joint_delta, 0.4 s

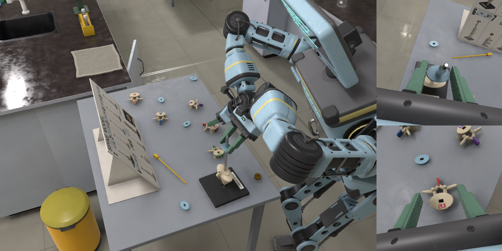R joints 135 28 -129 132 56 -90 -35, 452 -216 63, 54 -41 -74, -60 -80 1, 61. L joints 140 23 -99 126 -108 99 120, 461 96 223, 64 22 -74, 32 -95 1, 39. Torso joints 420. Base. Camera 633 898 1057, -5 -74 -67, -100 8 -2

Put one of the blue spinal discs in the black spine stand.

R492498497496496502502500 L426482429515402479559462 T503
